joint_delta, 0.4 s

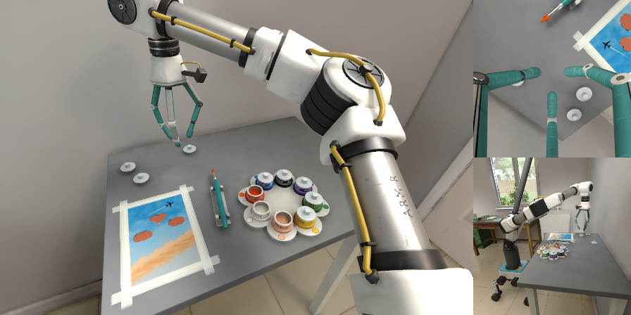R joints 140 25 -90 75 110 -105 -51, 762 -128 115, -1 1 -100, -23 97 1, 39, tips 0 -25 199, 23 13 200, -22 13 199. Torso joints 73. Base. Camera 246 -69 441, 72 -31 -62, -39 -92 1

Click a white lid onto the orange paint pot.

R429424481284415529362501t500500500i500500500m501499499 T501 B500500500
